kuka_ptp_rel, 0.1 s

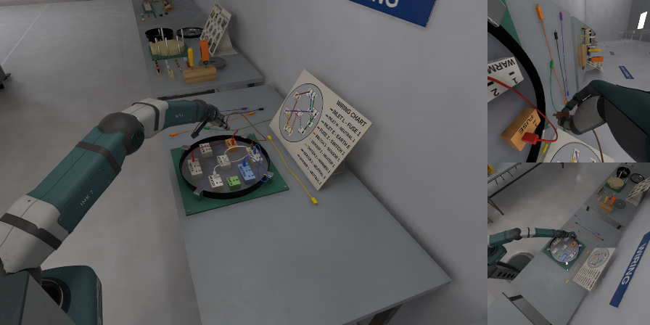R joints 44 69 46 9 -55, 657 -593 113, 0 -67 -74, 100 -5 4, 0, tips 17 37 124, 20 59 126, 7 45 63. Torso joints 625. Base. Camera -305 -283 766, 71 -28 -65, -37 -93 0

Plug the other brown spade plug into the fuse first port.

PTP_REL {A1 0.21, A2 0.48, A3 0.50, A4 -1.03, A5 0.11}
GRIP(0.1)
SET_thumb({thumb_x -0.2, thumb_y -2.7, thumb_z 1.4})
SET_index({index_x -1.0, index_y 2.5, index_z 1.2})
